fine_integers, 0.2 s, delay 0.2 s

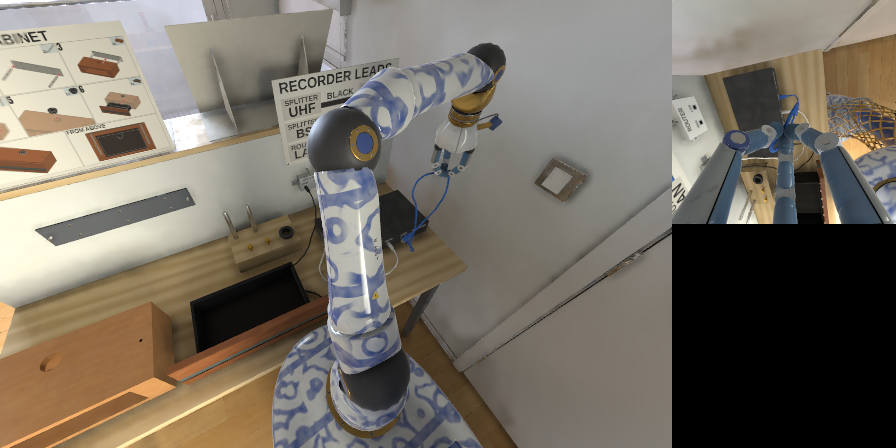R 309 -427 1156, 7 -15 -99, -66 73 -16, 0, tips 0 -10 147, 6 5 147, -4 5 147. Base. Camera 5 107 1567, 55 -37 -75, -55 -83 0
30866,-42742,115600,-11129,29104,-2642,46,0,-970,14742,594,548,14743,-449,524,14692,0,0,0

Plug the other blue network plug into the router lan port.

29632,-42652,115807,-10257,29343,-2505,621,0,565,13921,-1264,-726,13404,1231,-676,13494,-1,-4,0
